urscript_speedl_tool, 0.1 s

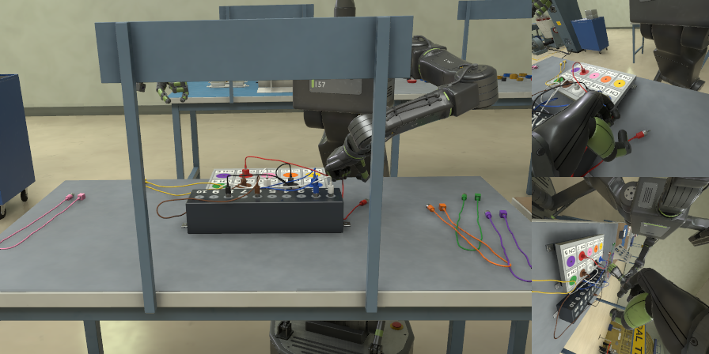R -259 260 1529, 23 51 -83, 97 -1 26, 13, tips 15 27 124, 15 66 125, 6 43 74, -10 40 66, -22 39 59. L 216 447 1348, 33 87 36, 72 1 -69, 12, tips 17 -26 106, 18 -64 107, 6 -43 73, -10 -40 65, -21 -39 59. Base. Camera 530, -1 31 95, 100 2 0

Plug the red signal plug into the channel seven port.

speedl(in_tool([0.000, 0.003, -0.003, 0.00, 0.00, 0.00]), a=5) # right
rq_move(221) # right
set_thumb([0.000, 0.000, 0.000]) # right
set_index([0.000, 0.000, 0.000]) # right
set_middle([0.000, 0.000, 0.000]) # right
set_ring([0.000, 0.000, 0.000]) # right
set_little([0.000, 0.000, 0.000]) # right
speedl(in_tool([-0.013, -0.001, 0.017, -0.05, -0.01, -0.02]), a=5) # left
rq_move(218) # left
set_thumb([0.000, 0.000, 0.000]) # left
set_index([0.000, 0.000, 0.000]) # left
set_middle([0.000, 0.000, 0.000]) # left
set_ring([0.000, 0.000, 0.000]) # left
set_little([0.000, 0.000, 0.000]) # left
set_base([0.000, 0.000, 0.00])
